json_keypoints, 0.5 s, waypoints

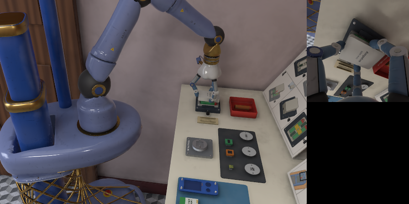R 507 32 52, 1 0 -100, 92 -39 1, 60, tips 0 -37 145, 33 17 146, -35 18 146. Base. Camera 30 -908 681, 22 81 -54, 97 -25 2
{"arm": {"points": [506.2, 32.1, 172.2, 470.4, 47.9, 52.0, 543.7, 16.5, 52.4], "thumb": [0.0, -37.4, 145.1], "index": [33.3, 16.7, 145.8], "middle": [-34.8, 17.6, 145.8]}, "base": [0.0, 0.0, 0.000]}

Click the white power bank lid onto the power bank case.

{"arm": {"points": [506.9, 32.0, 154.2, 477.2, 45.0, 34.2, 536.9, 19.4, 34.2], "thumb": [0.0, -12.7, 136.3], "index": [-7.7, -0.3, 123.8], "middle": [6.2, 0.6, 124.8]}, "base": [-0.3, 0.2, 0.000]}
